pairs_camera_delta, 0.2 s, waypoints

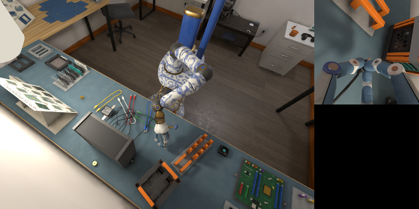R 45 250 895, 17 96 23, -70 28 -66, 4, tips 0 -12 146, 3 2 142, -12 8 146. Base. Camera 953, 7 -52 -85

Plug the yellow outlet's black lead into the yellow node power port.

position x=-23 y=-37 z=-27 rotation rx=-0.4 ry=+2.9 rz=+4.7 grip=-4 thumb thumb_x=+0 thumb_y=+8 thumb_z=-4 index index_x=-1 index_y=-1 index_z=+0 middle middle_x=+9 middle_y=-10 middle_z=-7 | base forward=+0 left=+0 turn_left=+0.0
